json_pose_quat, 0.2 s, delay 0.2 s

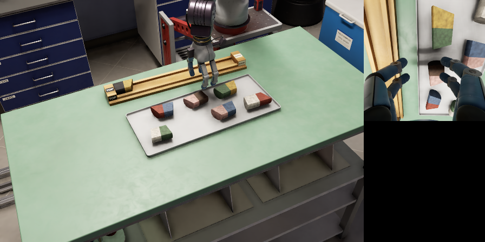R 692 -333 83, 0 0 -100, 100 6 0, 65, tips 18 -41 146, 18 40 146, -18 40 146, -18 -40 147. Camera 1713 -820 945, -68 26 -69, 40 91 -4
{"arm": {"position": [0.692, -0.333, 0.083], "rotation": [0.001, -0.685, -0.728, 0.001], "gripper": 0.065, "thumb": [0.018, -0.041, 0.146], "index": [0.018, 0.040, 0.146], "middle": [-0.018, 0.040, 0.146], "ring": [-0.018, -0.040, 0.147]}}

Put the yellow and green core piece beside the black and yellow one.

{"arm": {"position": [0.729, -0.264, 0.068], "rotation": [0.001, -0.673, -0.740, 0.000], "gripper": 0.066, "thumb": [0.018, -0.042, 0.146], "ring": [-0.018, -0.041, 0.147]}}
